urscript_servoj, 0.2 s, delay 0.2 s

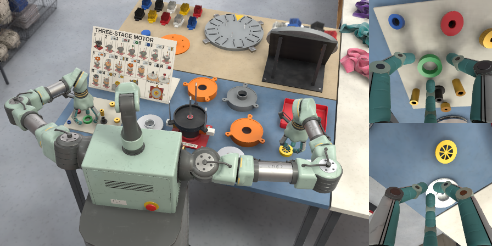R joints 118 92 -118 107 -125 103 -120, 360 -542 924, 10 -1 -100, 22 -97 3, 13, tips 0 -15 146, 12 7 147, -13 7 147. L joints 70 56 -80 94 -133 102 22, 497 358 824, 0 0 -100, 96 28 0, 61, tips 0 39 146, 33 -19 147, -33 -19 147. Torso joints 342. Base. Camera -742 -261 2211, 67 9 -74, 13 -99 0
servoj([2.0607, 1.6097, -2.0581, 1.8685, -2.1792, 1.7908, -2.0899]) # right
rq_move(232) # right
set_thumb([0.000, -0.015, 0.146]) # right
set_index([0.012, 0.007, 0.147]) # right
set_middle([-0.013, 0.007, 0.147]) # right
servoj([1.2299, 0.9765, -1.3936, 1.6362, -2.3181, 1.7801, 0.3820]) # left
rq_move(145) # left
set_thumb([0.000, 0.039, 0.146]) # left
set_index([0.033, -0.019, 0.147]) # left
set_middle([-0.033, -0.019, 0.147]) # left
set_torso([0.342])
set_base([0.000, 0.000, 0.0000])

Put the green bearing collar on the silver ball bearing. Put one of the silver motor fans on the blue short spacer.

servoj([1.9544, 1.6069, -2.0896, 1.5245, -2.0940, 1.6982, -2.0754]) # right
rq_move(231) # right
set_thumb([0.000, -0.016, 0.147]) # right
set_index([0.013, 0.007, 0.147]) # right
set_middle([-0.012, 0.007, 0.147]) # right
servoj([1.2299, 0.9761, -1.3938, 1.6352, -2.3181, 1.7800, 0.3816]) # left
rq_move(143) # left
set_thumb([0.000, 0.040, 0.146]) # left
set_index([0.034, -0.019, 0.147]) # left
set_middle([-0.034, -0.019, 0.147]) # left
set_base([0.000, 0.000, -0.0005])
